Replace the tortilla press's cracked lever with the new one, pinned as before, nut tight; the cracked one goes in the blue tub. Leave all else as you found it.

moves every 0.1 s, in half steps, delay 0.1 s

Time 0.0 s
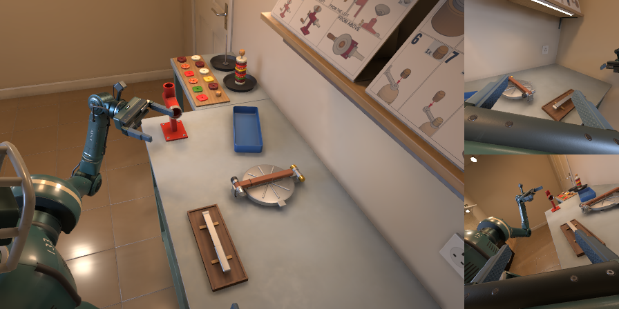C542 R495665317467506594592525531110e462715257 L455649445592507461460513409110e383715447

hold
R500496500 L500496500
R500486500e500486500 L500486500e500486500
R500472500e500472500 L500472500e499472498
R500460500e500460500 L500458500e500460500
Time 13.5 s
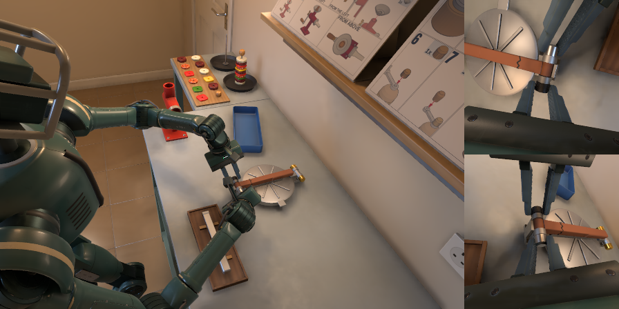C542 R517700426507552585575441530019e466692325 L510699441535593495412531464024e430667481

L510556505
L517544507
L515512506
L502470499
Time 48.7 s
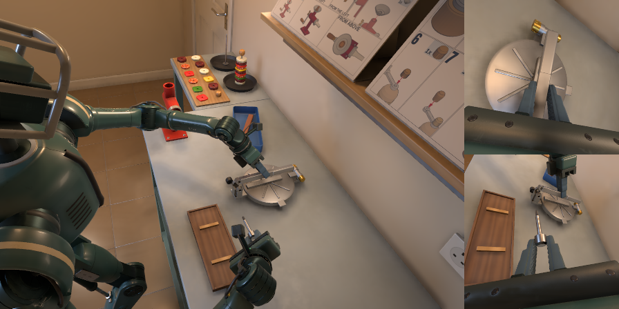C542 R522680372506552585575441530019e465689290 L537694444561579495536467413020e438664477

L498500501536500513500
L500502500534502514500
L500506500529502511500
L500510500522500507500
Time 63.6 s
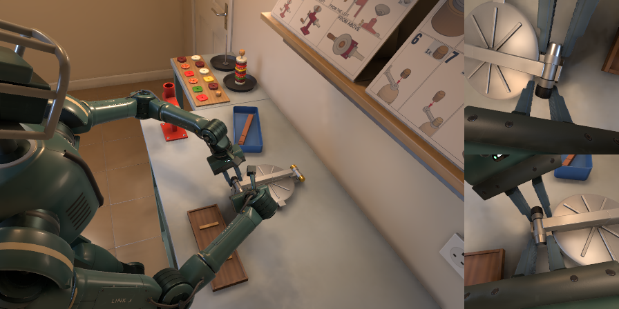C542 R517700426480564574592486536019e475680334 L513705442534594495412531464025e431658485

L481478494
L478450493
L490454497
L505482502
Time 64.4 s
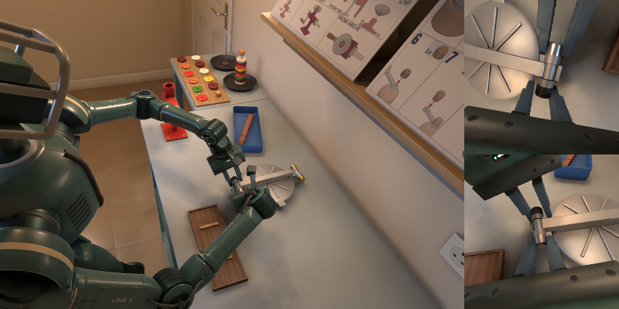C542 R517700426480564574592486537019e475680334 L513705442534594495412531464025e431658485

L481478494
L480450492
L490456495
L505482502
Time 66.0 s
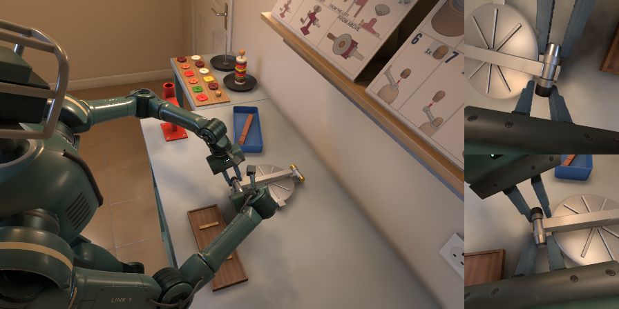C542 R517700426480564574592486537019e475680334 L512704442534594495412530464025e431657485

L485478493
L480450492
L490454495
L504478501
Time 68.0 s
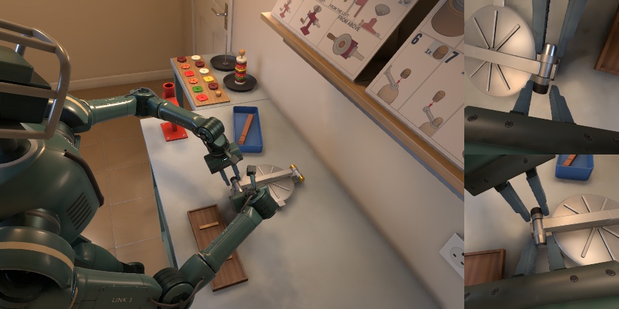C542 R516700426480564574592486537019e475680334 L510699441535594496412531464028e430657486

L508506504494500513500
L504502501491500522500
L500500500490500527500
L497500499490500527500
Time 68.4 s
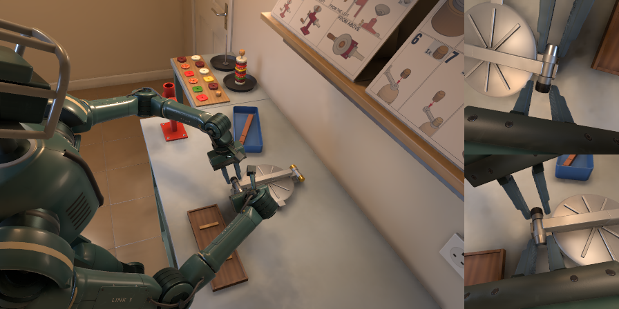C542 R516700426480564574592486537018e475680334 L511700441524597491409519463029e433656484

L497500499488500527500
L497500499489500525500
L500500500493500517500
hold
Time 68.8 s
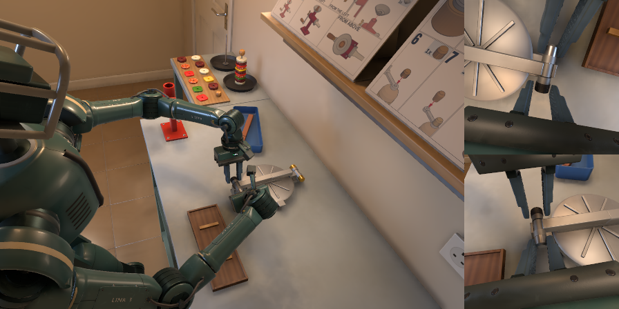C542 R516700426480564574592486537018e475680334 L510700441506598484408500462029e439654480

hold
L500500500500500500472
hold
hold
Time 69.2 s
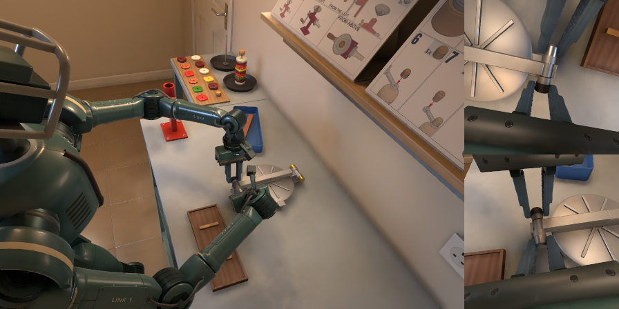C542 R516700426480564574592486537018e475680334 L510700441504598483408498462023e440654479

hold
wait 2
L501502502506500485500
L503502501511500471500
L503500503515500463500
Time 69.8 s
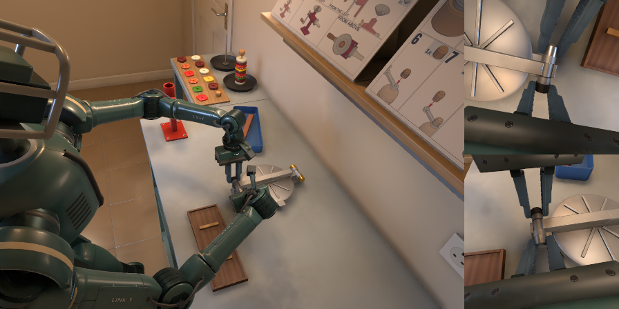C542 R516700426480564574592486537018e475680334 L510700441511598486408505462022e437655482

L503500503515500465500
L503500503514500466500
L503500503512500468500
L503498501508500480500
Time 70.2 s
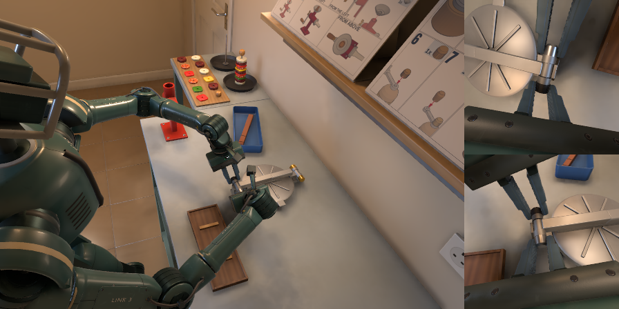C542 R516700426480564574592486537018e475680335 L511700441533594495412529464021e431656485

hold
hold
L503500503507500483500
L503498503513500470500
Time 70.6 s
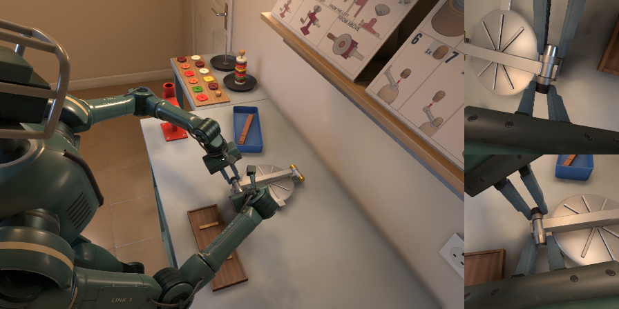C542 R516700426480564574592486537018e475680334 L511700441540591498414537465021e429656487

L503498503513500464500
L503498503512500466500
L503498503509500478500
hold
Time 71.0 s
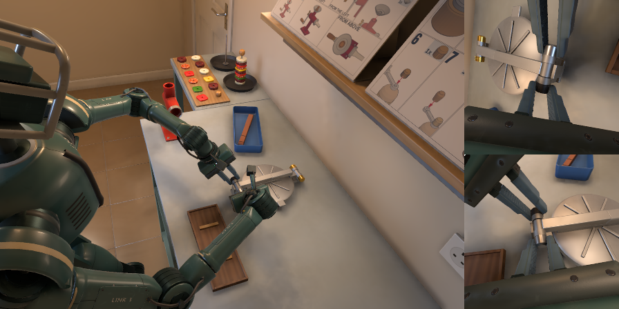C542 R516700426480564574592486537018e475680335 L511700441559580505425558469021e424659489

hold
R501500502500502500525 L503500501501500497523
hold
R501502502500500500500 L501500502
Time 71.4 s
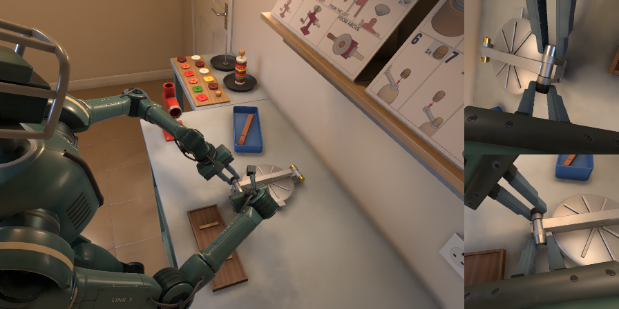C542 R516700426480564574592486537025e475680335 L511699441562578506427561470027e423659489

hold
hold
hold
R501496497 L497498499
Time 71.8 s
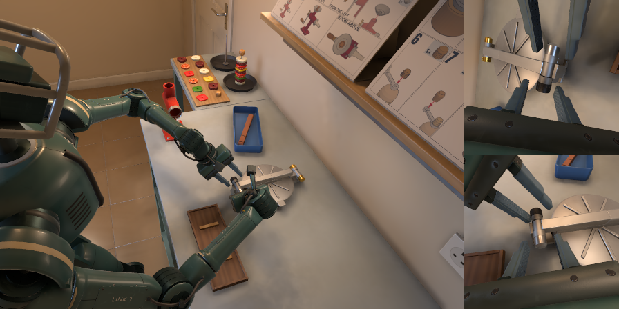C542 R516700426480564574592486537043e475680335 L511699441562578507427561470044e423659489

R504482486e501502496 L489480498
R507466472 L478460499
R510456467 L476448504
R510448469 L479442513
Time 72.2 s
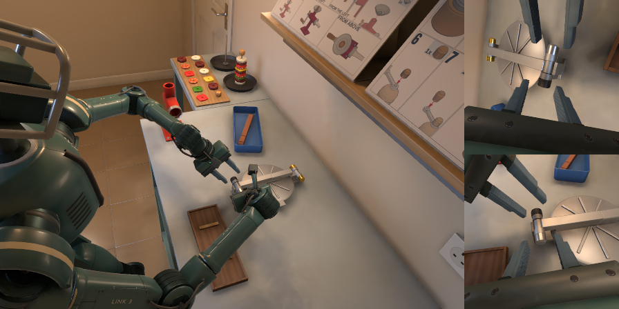C542 R518695422480564574592486537043e475680333 L508694441563578507427561470044e422658490

R510436473 L488434527
R511424475 L497426541
R511418477 L502424548
R512424479e520468502 L504432547
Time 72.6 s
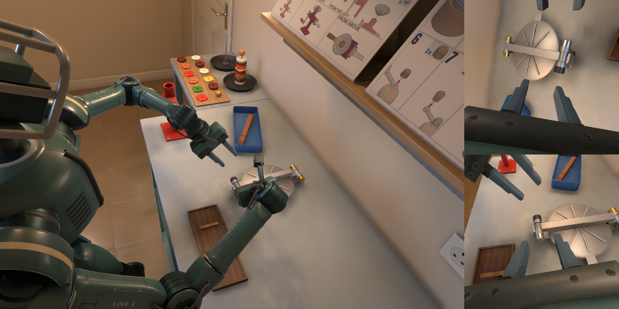C542 R520681417480564574592486537043e479676330 L506680448563578507427561470044e419651494

R508450487 L502456531
hold
hold
hold
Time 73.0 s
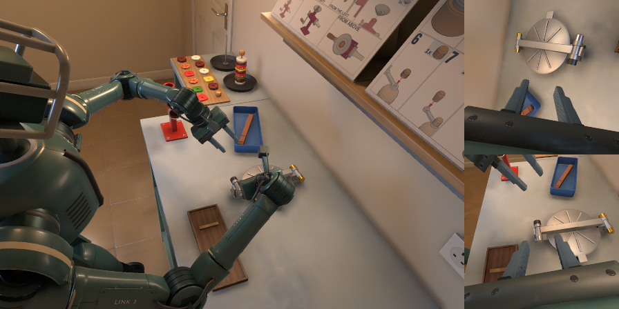C542 R521672414480564574592486537043e482671330 L507672453562578507427561470044e417647496

L500500500
hold
hold
hold
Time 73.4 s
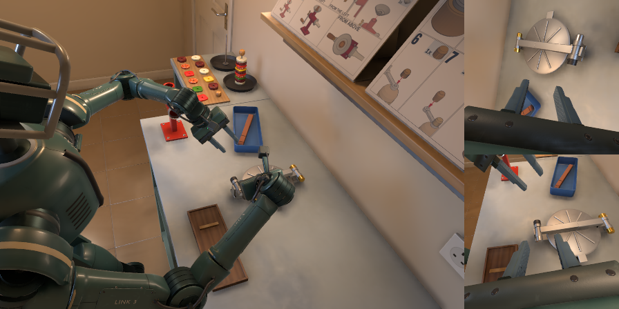C542 R521673414480564574592486537043e482671330 L507672453562578507427561470044e417647496

hold
hold
hold
hold
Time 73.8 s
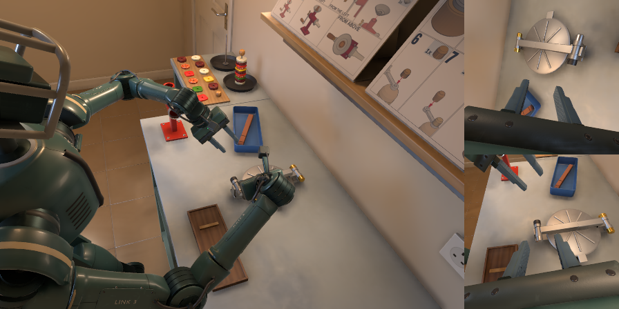C542 R521673414480564574592486537043e482671330 L507672453562578507427561470044e417647496

done
